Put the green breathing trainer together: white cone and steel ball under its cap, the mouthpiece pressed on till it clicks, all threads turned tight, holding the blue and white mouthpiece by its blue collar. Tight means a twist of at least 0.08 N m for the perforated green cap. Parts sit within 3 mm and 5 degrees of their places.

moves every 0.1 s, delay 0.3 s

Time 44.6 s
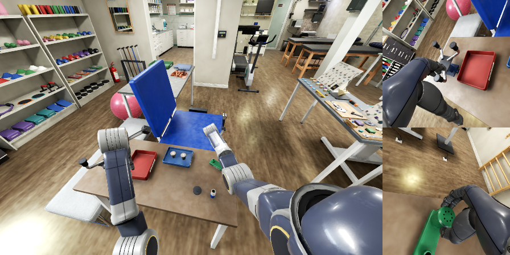C540 R552676371501600501575500434036t506521623i525571624m507574625r490542556l478542551e542615313 L432621340500600500564500423096t515512623i521394624m504394625r487393622l472396602e465623265

hold
R500501498499495501500t509525494i498489498m499487496r500501500
R499502496499491501500t503509499i499496499m500495499
R499503495500494500500t498500500i500501500m500501500r500499500
Rt497499499i500502500m500502500r500499500
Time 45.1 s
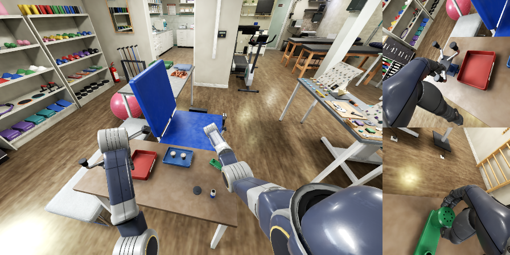C540 R552676371501600501575500434036t506521623i525571624m507574625r490542556l478542551e541614314 L432621340500600500564500423096t515512623i521394624m504394625r487393622l472396602e465623265

Rt497498499i500503500m500503500
R500500498500499501500t499497499i500503500m500504500
R500489499500493500500m500502500
R500479497500487500500t502497501m500499500r500499502l500499501
R496476490500479500500t506499501i499501500m500499500r500499506l501497503
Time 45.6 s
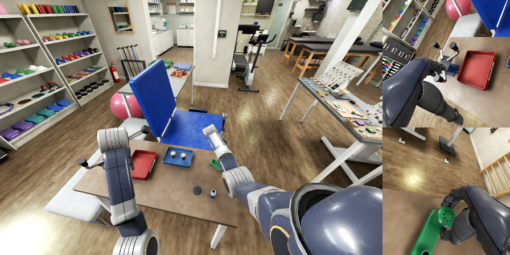C540 R551676370500600500580500440043t506518623i525574625m507577625r490542556l478542551e542617310 L432621339500600499564500423096t515512623i521394624m504394625r487393622l472396602e465622264

R490479481500471500500t507500502i499502501l501498505
R485489472500467500500t506501501l500499503
R482498467500466500500r500500502l500500502
R481501465500466499500i499500500r500500502l500500502
R481502464500466499500r500500502
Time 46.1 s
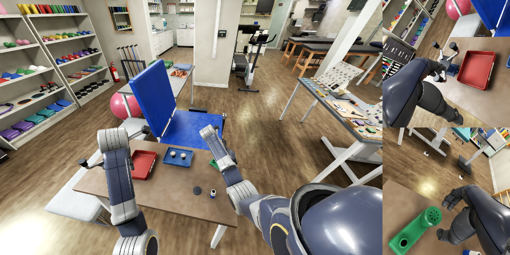C540 R548666364500600500597500474048t512515624i524577625m507577625r490541562l479539555e546626300 L432621339500600499564500423096t515512623i521394624m504394625r487393622l472396602e465622264

R480502464500466500500t501500500r500500502l501500502
R480502464500466500500r500500502
R481502464500466500500l500500502
R482502465500466500500
R483503468500467500500l500500501
